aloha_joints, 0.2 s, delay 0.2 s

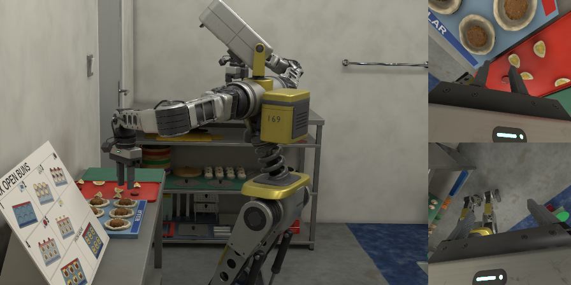R joints 116 75 -79 130 -60 112 -118, 275 -279 1135, 0 0 -100, -1 -100 0, 110. L joints 96 98 -106 126 83 -83 103, 288 403 922, 0 0 -100, 97 -25 0, 40. Torso joints 425. Camera -813 1714 1429, 50 -84 -21, -86 -52 3
[1.678, 1.711, -1.852, 2.194, 1.455, -1.440, 1.806, 0.37, 2.028, 1.301, -1.381, 2.266, -1.043, 1.955, -2.051, 1.00, 0.425]

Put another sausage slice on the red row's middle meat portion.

[1.636, 1.515, -1.845, 2.263, 1.440, -1.409, 1.859, 0.37, 2.028, 1.301, -1.381, 2.266, -1.043, 1.954, -2.050, 1.00, 0.425]
